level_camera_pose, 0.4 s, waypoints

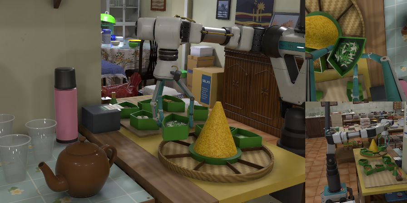R 48 363 1123, -2 100 2, -98 -2 19, 70, tips 0 -83 197, 19 9 200, -19 8 200. Base. Camera 463, 1 25 97, 100 -3 0
R512591531498600502402498519070t500500500i500500500m500500500 B500500500

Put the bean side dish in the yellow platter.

R512592530498600501402497519055t500515502i491488496m507490496
